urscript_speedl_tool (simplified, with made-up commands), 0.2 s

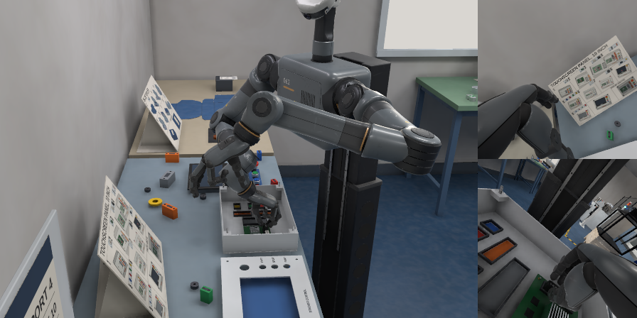R 97 880 1449, 6 100 -1, 99 -6 10, 13, tips 16 31 123, 25 60 125, 6 60 125, -14 43 57. L -43 543 1055, 1 100 1, 97 -1 25, 96, tips 17 13 122, 29 -106 123, 6 -107 125, -13 -40 67. Base. Camera 928, 0 41 91, 100 -1 0

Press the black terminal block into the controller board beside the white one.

right: speedl(in_tool([0.001, 0.001, -0.085, 0.00, 0.00, 0.00]), a=5)
right: rq_move(201)
right: set_thumb([0.003, -0.004, 0.000])
right: set_index([0.003, 0.008, 0.000])
right: set_middle([0.000, 0.006, 0.000])
right: set_ring([0.000, -0.003, 0.019])
left: speedl(in_tool([0.000, 0.000, 0.000, 0.00, 0.00, 0.00]), a=5)
left: rq_move(0)
left: set_thumb([0.000, 0.000, 0.000])
left: set_index([0.000, 0.000, 0.000])
left: set_middle([0.000, 0.000, 0.000])
left: set_ring([0.000, 0.000, 0.000])
set_base([0.000, 0.000, 0.00])
